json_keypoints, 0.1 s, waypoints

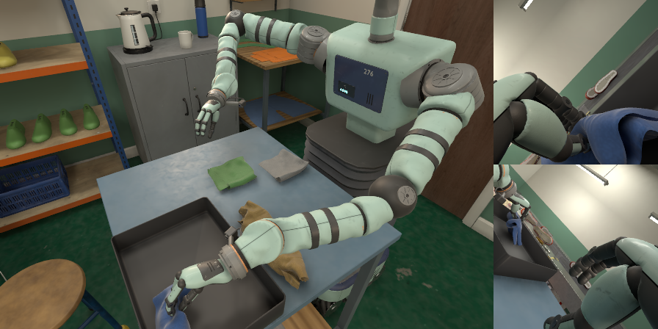R 544 -179 142, 47 36 -81, 63 50 59, 50, tips 13 8 105, 18 70 105, 4 71 105. L 804 230 70, 64 -1 -77, -77 0 -64, 1, tips 6 -29 104, 18 -40 105, 4 -44 107. Base. Camera 818 510 576, -41 -68 -60, -85 53 -1
{"right": {"points": [488.5, -222.5, 239.2, 522.4, -196.8, 121.8, 566.4, -161.8, 162.7], "thumb": [12.6, 8.2, 104.6], "index": [17.8, 70.2, 105.3], "middle": [3.6, 70.5, 105.0]}, "left": {"points": [727.7, 230.5, 162.8, 795.8, 229.7, 63.5, 811.9, 229.7, 76.7], "thumb": [6.2, -28.6, 104.0], "index": [17.9, -39.8, 104.7], "middle": [3.6, -44.4, 107.1]}, "base": [0.0, 0.0, 0.000]}

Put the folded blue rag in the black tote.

{"right": {"points": [489.4, -221.9, 239.0, 523.3, -196.2, 121.6, 567.3, -161.4, 162.4], "thumb": [12.7, 9.1, 104.5], "index": [17.8, 69.6, 105.3], "middle": [3.6, 69.8, 105.0]}, "left": {"points": [725.4, 229.0, 153.3, 778.1, 228.5, 45.0, 795.3, 228.5, 55.2], "thumb": [15.8, -56.9, 91.2], "index": [16.0, -25.1, 96.0], "middle": [4.3, -30.7, 99.4]}, "base": [0.3, 0.2, 0.000]}
